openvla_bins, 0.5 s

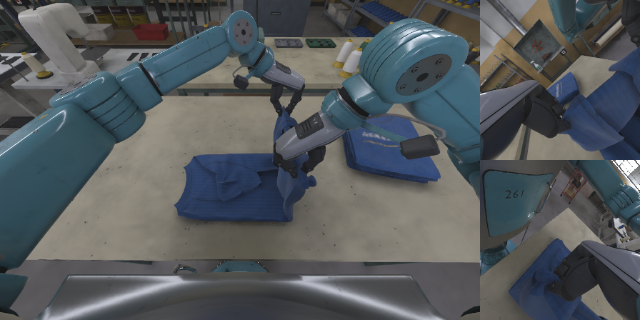R 114 25 342, 17 58 80, -99 9 14, 3, tips 15 27 124, 21 44 123, 4 45 124. L 133 -137 454, 19 57 80, -98 11 16, 2, tips 14 -31 125, 21 -48 125, 2 -47 126. Base. Head 0 54. Camera 531, 0 -58 -81

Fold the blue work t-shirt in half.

100 141 145 129 143 116 0 128 128 128 128 128 128 128 128 128 100 138 142 129 146 114 0 128 128 128 128 128 128 128 128 128 128 128 128 128 128
